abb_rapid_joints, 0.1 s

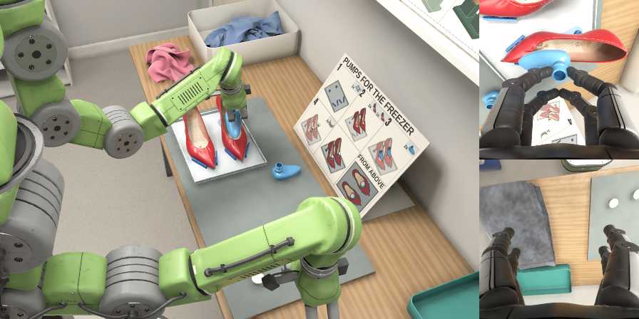R joints 8 -18 82 53 110 159 12, 480 -254 255, 0 0 -100, 0 100 0, 126, tips 18 -74 147, 18 74 147, -18 74 147, -18 -74 147. L joints 19 -4 40 73 130 108 22, 531 427 157, 22 36 -91, 16 90 40, 17, tips 19 17 147, 18 -16 147, -18 -6 143, -18 7 144. Torso joints 819. Base. Camera 262 -594 1041, 18 67 -72, 97 -26 0
T_ROB_R: MoveAbsJ [8.1,-18.5,82.0,53.2,110.5,158.9,12.4], vmax, fine, tool0;
T_ROB_R: g_MoveTo 126.1;
T_ROB_R: Set_thumb [18.4,-73.8,146.7];
T_ROB_R: Set_index [18.4,73.7,146.7];
T_ROB_R: Set_middle [-18.4,73.7,146.7];
T_ROB_R: Set_ring [-18.4,-73.7,146.7];
T_ROB_L: MoveAbsJ [19.5,-3.9,39.7,72.9,130.2,107.8,21.9], vmax, fine, tool0;
T_ROB_L: g_MoveTo 16.5;
T_ROB_L: Set_thumb [18.9,16.6,146.7];
T_ROB_L: Set_index [18.4,-15.9,146.8];
T_ROB_L: Set_middle [-18.4,-6.4,143.4];
T_ROB_L: Set_ring [-18.4,6.8,143.6];
Set_torso [818.7];
Set_base [0.0,0.0,0.0];

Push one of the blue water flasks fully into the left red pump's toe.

T_ROB_R: MoveAbsJ [8.1,-18.6,82.1,53.2,110.4,158.9,12.3], vmax, fine, tool0;
T_ROB_L: MoveAbsJ [20.6,0.5,36.5,69.1,127.2,105.2,28.9], vmax, fine, tool0;
T_ROB_L: g_MoveTo 1.9;
T_ROB_L: Set_thumb [18.9,8.0,143.7];
T_ROB_L: Set_index [18.4,-3.0,141.9];
T_ROB_L: Set_middle [-18.4,-3.7,142.2];
T_ROB_L: Set_ring [-18.4,4.3,142.5];
Set_base [0.0,0.1,0.0];
